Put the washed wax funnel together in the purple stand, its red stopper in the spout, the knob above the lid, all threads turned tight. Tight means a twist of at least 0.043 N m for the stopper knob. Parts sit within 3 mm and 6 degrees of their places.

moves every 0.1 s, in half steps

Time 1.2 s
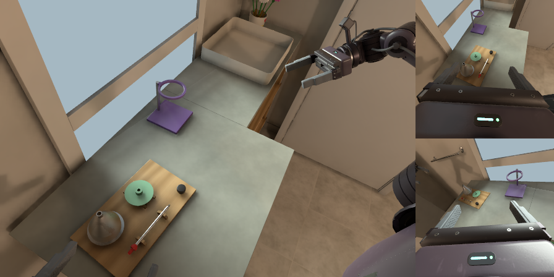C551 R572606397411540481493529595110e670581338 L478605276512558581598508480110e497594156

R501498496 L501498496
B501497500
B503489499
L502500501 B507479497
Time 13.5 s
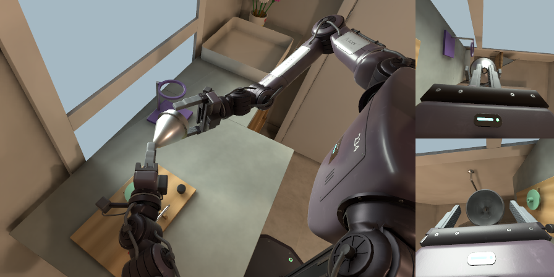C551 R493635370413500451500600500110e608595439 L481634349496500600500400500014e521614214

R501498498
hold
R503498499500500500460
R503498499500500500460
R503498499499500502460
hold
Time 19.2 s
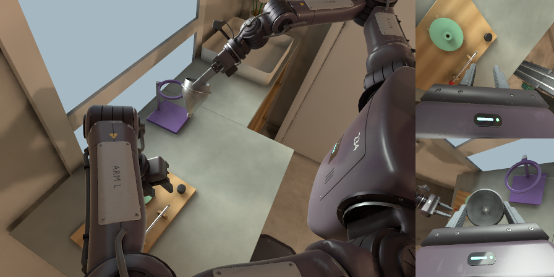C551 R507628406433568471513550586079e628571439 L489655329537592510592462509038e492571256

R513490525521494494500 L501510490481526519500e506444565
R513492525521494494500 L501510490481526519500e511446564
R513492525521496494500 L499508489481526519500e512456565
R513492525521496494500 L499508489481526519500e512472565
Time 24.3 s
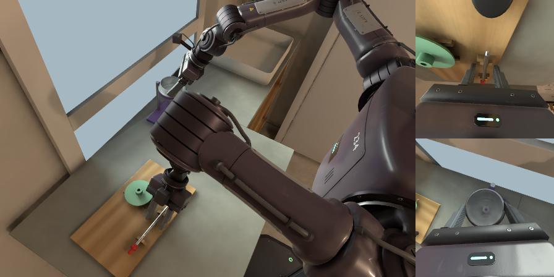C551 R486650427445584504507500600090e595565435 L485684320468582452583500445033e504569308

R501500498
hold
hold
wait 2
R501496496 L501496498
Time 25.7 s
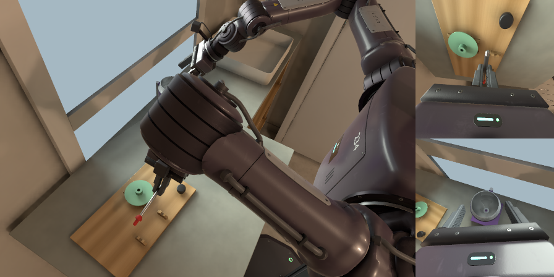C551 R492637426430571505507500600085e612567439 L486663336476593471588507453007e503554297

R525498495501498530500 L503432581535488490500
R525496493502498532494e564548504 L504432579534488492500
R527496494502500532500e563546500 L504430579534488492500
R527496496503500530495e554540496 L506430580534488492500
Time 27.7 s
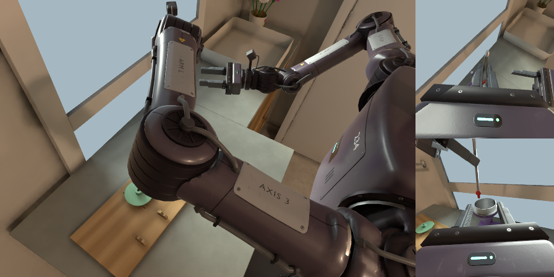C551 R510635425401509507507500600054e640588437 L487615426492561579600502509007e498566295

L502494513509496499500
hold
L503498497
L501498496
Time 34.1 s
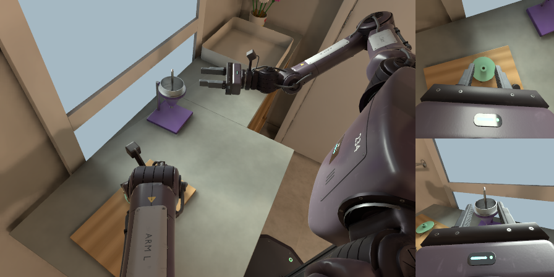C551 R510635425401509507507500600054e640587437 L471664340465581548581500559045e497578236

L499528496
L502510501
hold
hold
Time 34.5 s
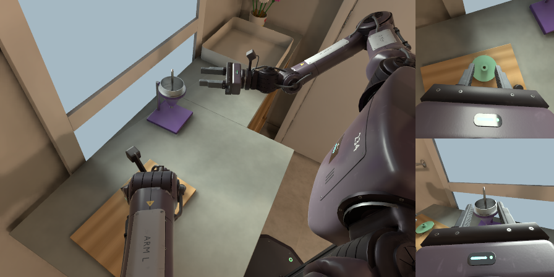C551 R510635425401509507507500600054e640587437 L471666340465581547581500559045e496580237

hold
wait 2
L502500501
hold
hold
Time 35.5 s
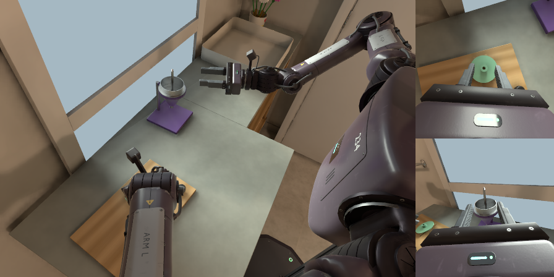C551 R510635425401509507507500600054e640587437 L471670341465581547581500559045e495580239

L493548508
L494548506
L497538503
L501524498
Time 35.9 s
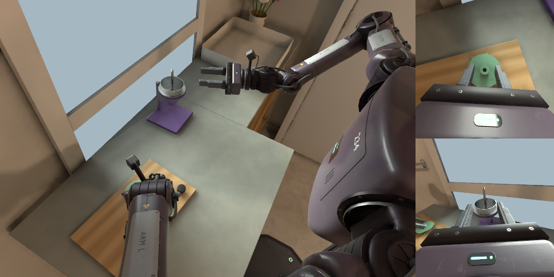C551 R510635425401509507507500600054e640587437 L469679343465581547581500559045e494584243

L503512499500500500500
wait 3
L501498498500500500460
L501498496500500500460
L501498498500500500460
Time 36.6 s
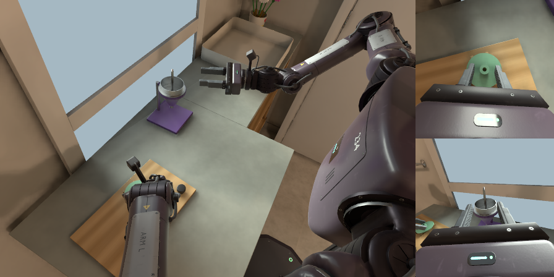C551 R510635425401509507507500600054e640587437 L470681343466581547581500559045e494585243

hold
hold
L501498496499500502469
hold
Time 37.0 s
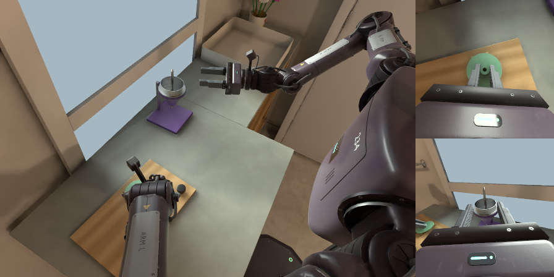C551 R510635425401509507507500600054e640587437 L470680343465581547581500559020e494585243

hold
L501492498
L501482498
L503462505501502498500
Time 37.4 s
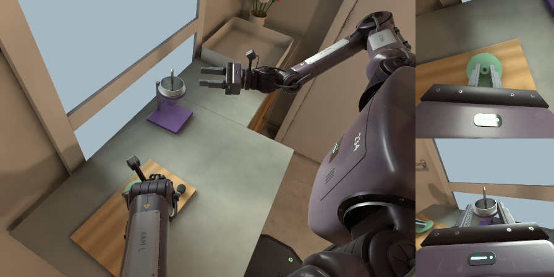C551 R510635425401509507507500600054e640587437 L469679342465581547581501559020e494585243

L506436519501504498500
L508418534500506500500
L513412551500508500500e491462535
L514412559500510500500e491454546
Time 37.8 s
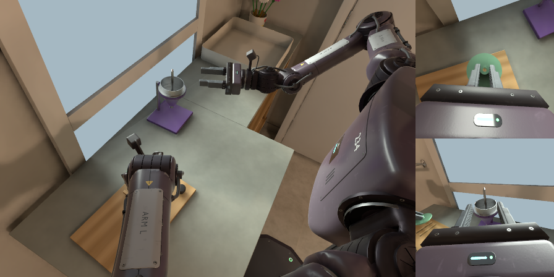C551 R510635425401509507507500600054e640587437 L471663350468581549583500555020e493578246

L514412561500510500500
L514412559500512500500
L514410559500512500500
L514412559500510500500
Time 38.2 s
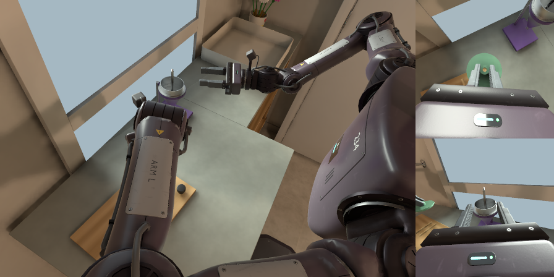C551 R510635425401509507507500600054e640588437 L474644364472581551588500548020e492569255

L515412564500512500500
L515420570502512501500
L517430577502514501500
L518444586500516500500e512470580
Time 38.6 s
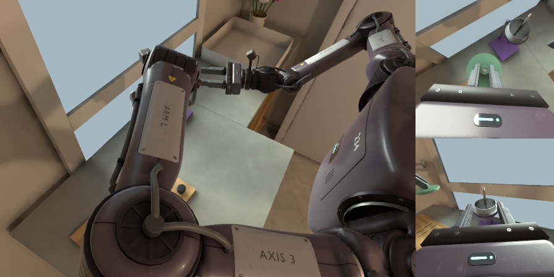C551 R510635425401509507507500600054e640588437 L477627379477581554592500539020e493561268

L520458593499518502500
L522474600501518503500
L524488602502518501500
L524498602502518501500
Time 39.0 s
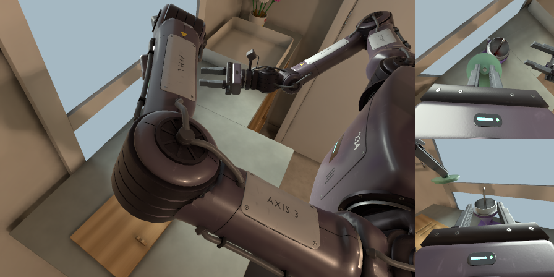C551 R510635425401509507507500600054e640587437 L481621402484581556596501526020e498558288

L524502602502518501500
R501498496 L522506595502518501500
L520510587502516501500
L514514559502512501500
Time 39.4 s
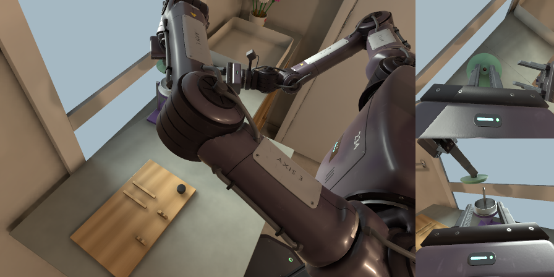C551 R510635425401509507507500600054e640587437 L486622421491581557599500514020e507562309

L507514523
L501512498
L499504491500500500500
hold
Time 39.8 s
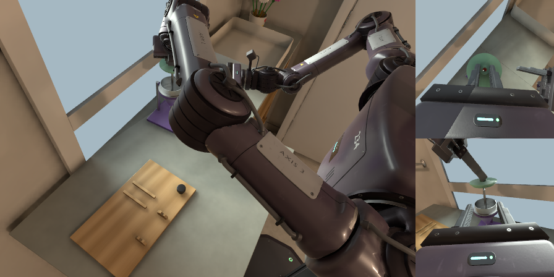C551 R510635425401509507507500600054e640587438 L487625427494581558599500510020e509564313

hold
hold
hold
hold
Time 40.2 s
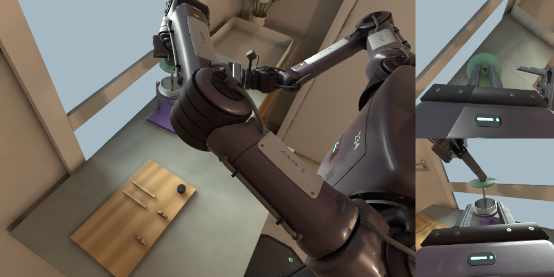C551 R510636425401509507507500600054e640587437 L487625428493581558599501510020e510564313

L501498492
hold
hold
hold
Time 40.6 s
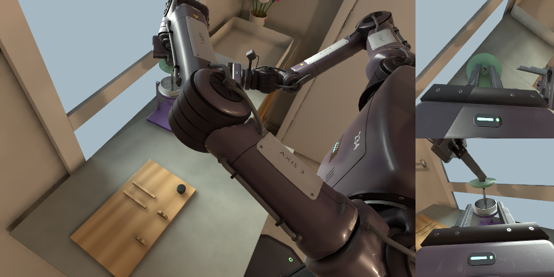C551 R510635425401509507507500600054e640587438 L487625427493581558599501510020e509564312

L503502497
L503508497
L501516498
L501520498
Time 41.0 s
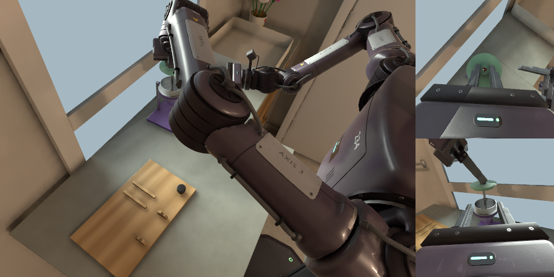C551 R510635425401509507507500600054e640587437 L487628427493581558599501510020e509565313

L503524497
L504528495
L501530496
L499532496
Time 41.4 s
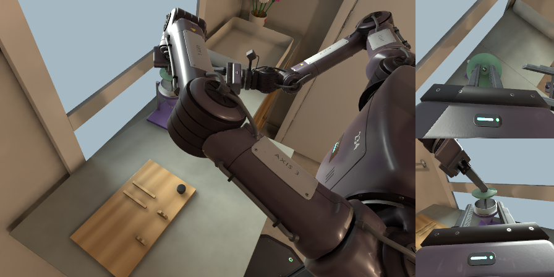C551 R510635425401509507507500600054e640587437 L487633428493581558599501510020e509568313

L501536496
L502536494
L502530494
L501522496
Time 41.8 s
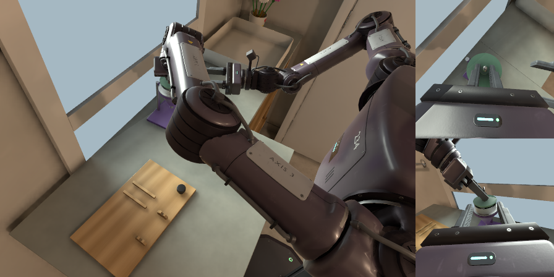C551 R510636425401509507507500600054e640587437 L487642427493581558599501510020e508572313

L501516496
L501508496
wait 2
L502498494500500500527
hold
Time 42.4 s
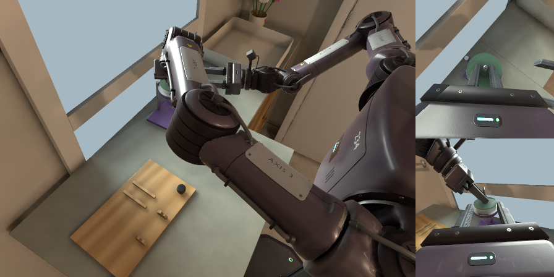C551 R510635425401509507507500600054e640587437 L487644427494581558599500510020e508574314

L501498496
hold
hold
hold
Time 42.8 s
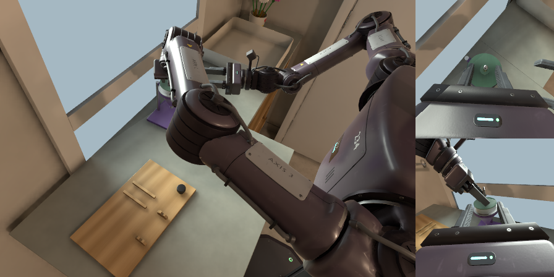C551 R510636425401509507507500600054e640587437 L487644427494581558599501510047e508574314

R501498496502498501500 L502498494
R500500487505496497500 L503494484
R497504478506492494500 L504486470
R493508462513484487500 L502478450504500499500
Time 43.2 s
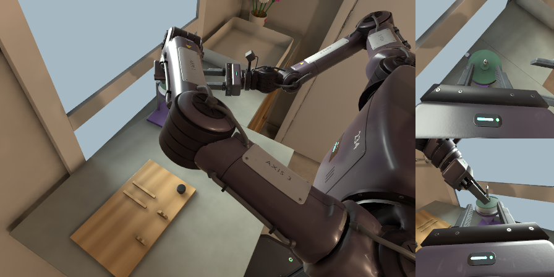C551 R509636423401511504504497600054e640587437 L487643425493581558599501510047e506572310

R493512449518480483500 L498474436509502499500
R493514445521478480500 L485476436515506499500
R493516443519476479500 L474480445523508499500
R494518448519476479500 L468486456528508499500
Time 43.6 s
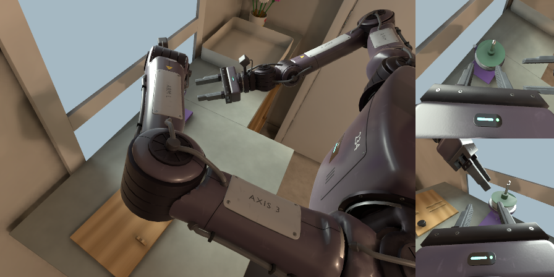C551 R508640411405528489483482597054e639586438 L483637411496572569600499506047e495572291

R494516448519476479500 L466490462528508499500
R496516448519476479500 L466490464527510500500e482522431
R496516448519476479500 L466488464527510500500e487526437
R496516448521476480500 L466486464528508499500e490532440
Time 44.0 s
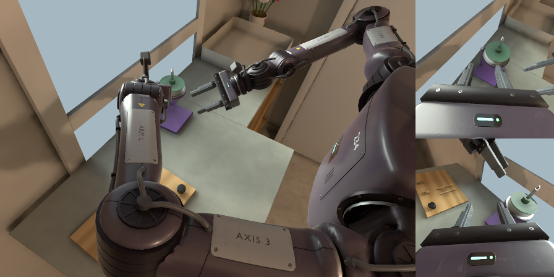C551 R506644400413545477463472588054e634585439 L475635404502556583600498499047e491577275

R494514448521476480500 L466488462530508499500
R496516448519476479500 L467488460530508499500
R496516448519476479500 L467488460528508499500
R498516449519476479500 L466488462528510499500
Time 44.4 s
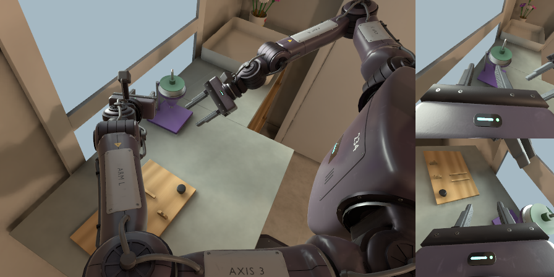C551 R505648389427561471443467575054e623582441 L468633395507538592600498493047e490585263

R498516449521478480500e424474501 L468488462527508500500
R497516451521478482500e416468494 L476490469521506500500
R497516451519476479500 L485492480515504499500
R499514451519476479500 L492494491
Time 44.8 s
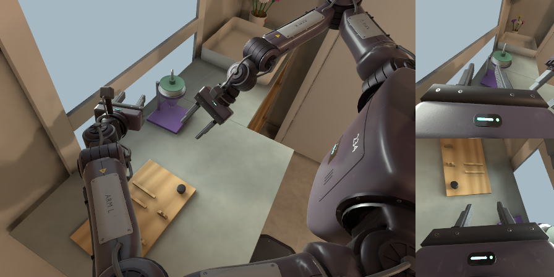C551 R504652379443576470426467558054e606575440 L462631390511524596599499489047e491590257

R499514451519476479500
R498514453519476479500
R498514453521476480500
R499514451521476482500
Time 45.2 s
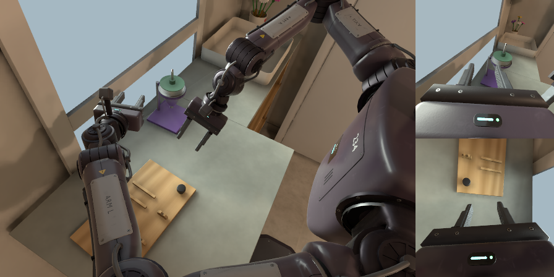C551 R503655369460588474412472538054e587569433 L462631390511524596599499489047e491591257

R498514453519478481500 L503498497
R500514456519478479500
R500512456521476480500
R500512456521476482500
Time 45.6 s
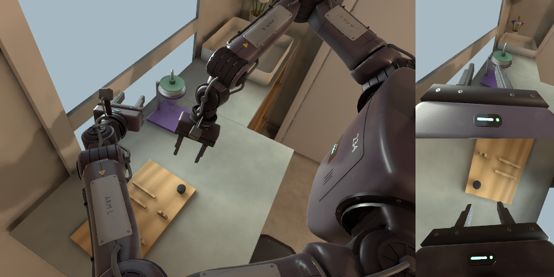C551 R503658359479596483403482518054e570564421 L462631390511524596599499489047e491591257

R500512456519476481500
R500512456519478479500
R499516458519478479500
R499534464518480483500
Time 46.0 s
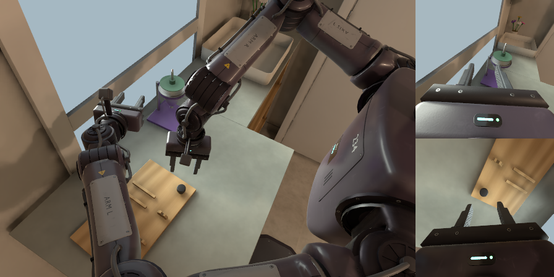C551 R502662349496600495400496499054e556562403 L462631390511524596599499489047e491591257

R500550473514484488500
R502548486506490494500
R503536497
R503520503
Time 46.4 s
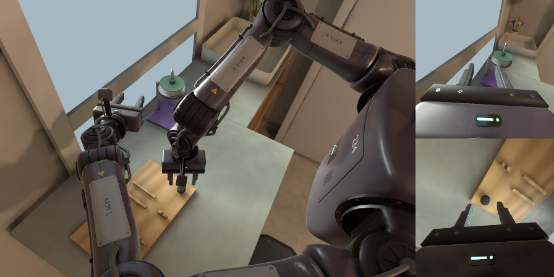C551 R502672346501600499400501493054e549567393 L462631390511524596599499489047e491591257

hold
hold
hold
hold
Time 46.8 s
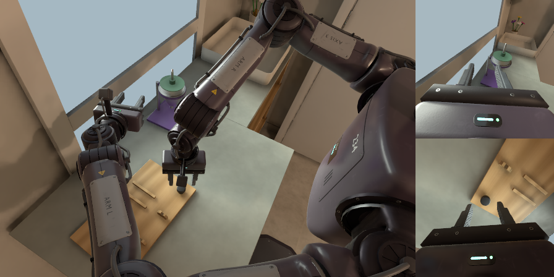C551 R502672346500600499400500493054e549567393 L462631390511524596599499489047e491591257

hold
R505498504 L505498504
L506498506
R505498504
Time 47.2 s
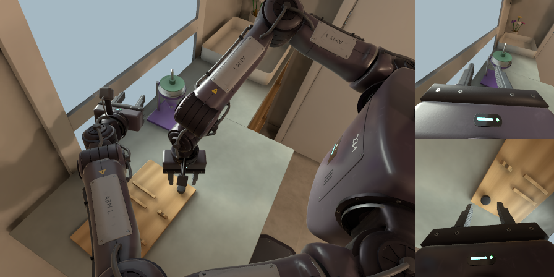C551 R502672347500600499400500493054e549567393 L463631390511524596599499489047e491591257

hold
hold
R502508501
R500520500502500501500
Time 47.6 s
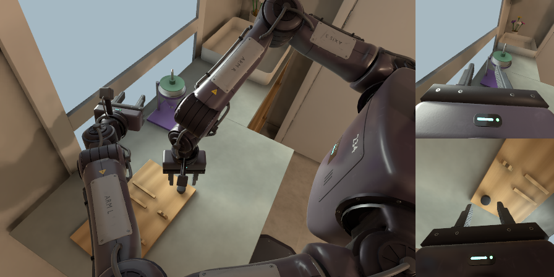C551 R502674347500600499400500493054e549568393 L462631390511524596599499489047e491591257

R499534502
R499542502502502501500
R499540502
R502532501
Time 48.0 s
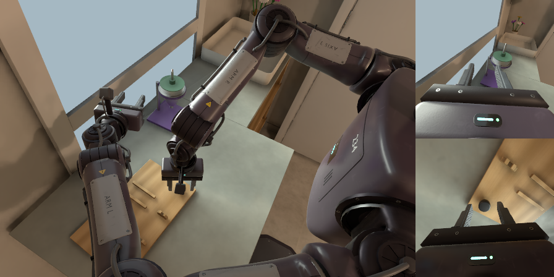C551 R501682347500600501400500494054e547573391 L462631390511524596599499489047e491591257

R504520501 L504498501
R504510501
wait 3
R502498501500500500460
R502498501500500500460
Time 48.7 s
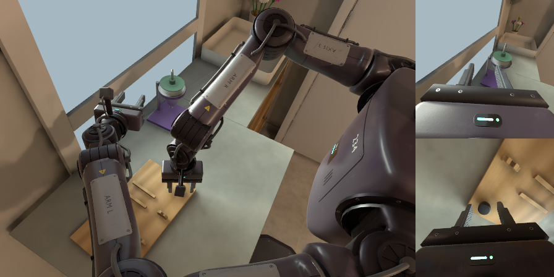C551 R501684347500600500400500494054e547575391 L462631390511524596599499489047e491591258

R504498501500500500460
hold
R504498501500500500460
R502498501500500500467
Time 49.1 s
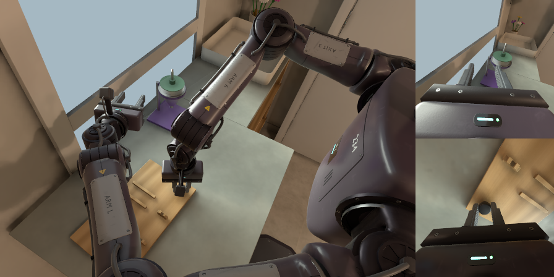C551 R501684347500600501400500494026e547575391 L462631390511524596599499489047e491591258

hold
hold
R504494501
R504482501
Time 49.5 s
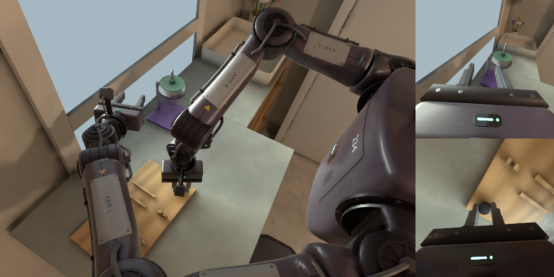C551 R501684347500600501400500494026e547575391 L462631390511524596599499489047e491591258

R504462508
R506438519500502500500
R509424537500506500500
R512420554500508500500
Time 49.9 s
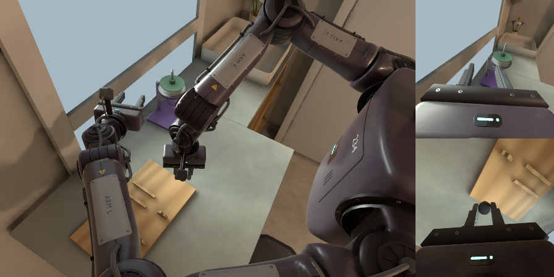C551 R502672351500600501400500496026e550567396 L462631390511524596599499489047e491591258

R511420564500510500500
R512418567500510500500
R512418565500510500500
R512420565500510500500
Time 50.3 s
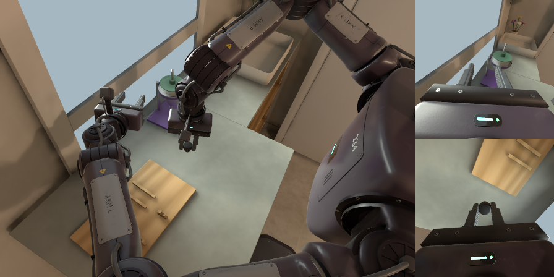C551 R504654366500600500400500504026e560556406 L462631391511524596599499489047e491591258

R512420565501510498500
R512420567501510498500e543456522
R509422570500510500500 L510500503502500501500
R506426573500510500500e539458509 L520502511504496501500
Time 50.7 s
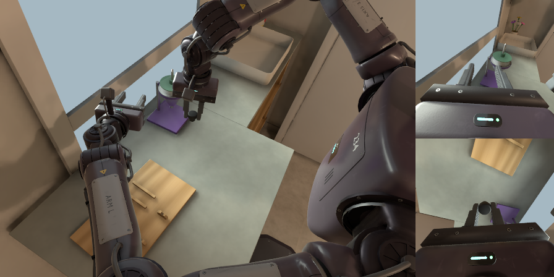C551 R505637380500600500401500511026e571547412 L463631391511524597599499489047e491591258

R497434579500512500500e531460495 L537506521506492502495
R487442584500514500500e516472490 L553508530508488501500
R475458589500516500500 L565510538511484499491
R464474591502516501500 L569510541511484499500
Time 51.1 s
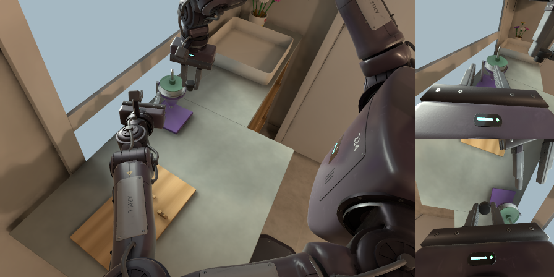C551 R501624401500600500403500523026e576541412 L475634398501517599600500499038e492596259

R458488591502516501500 L567510541510484501495
R451494591502516501500 L567510541512484502500
R453500588502516501500 L555510550510488501500
R455508580500516500500 L535508562506492500500
